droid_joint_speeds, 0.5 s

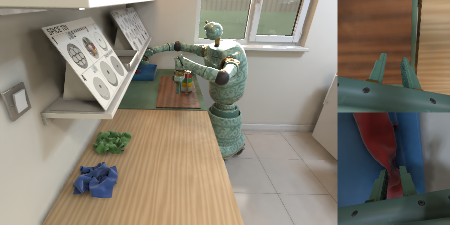R joints 114 49 -104 64 -118 62 -70, 758 -445 58, 55 -13 -82, 79 -22 57, 24. L joints 111 58 -81 106 139 -125 63, 532 296 109, 0 0 -100, 50 87 0, 29. Torso joints 152. Base. Camera 894 1626 676, -19 -86 -47, -98 21 2

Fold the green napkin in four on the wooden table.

[0.14, 0.12, -0.03, 0.31, -0.15, 0.11, 0.16, 0.78, 0.00, 0.00, 0.00, 0.00, 0.00, 0.00, 0.00, 0.74, 0.000, 0.000, 0.000, 0.000]
